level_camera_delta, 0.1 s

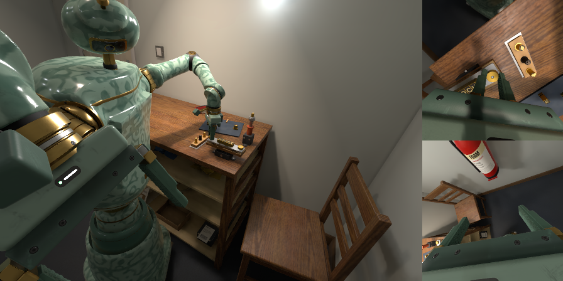R -60 205 121, 58 81 -6, -47 27 -84, 110. L 29 446 812, -1 100 -1, -24 0 97, 25. Base. Camera 532, 3 50 86, 100 -6 0

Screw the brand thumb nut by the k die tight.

R501500501 L503499502501557499476 B500500500
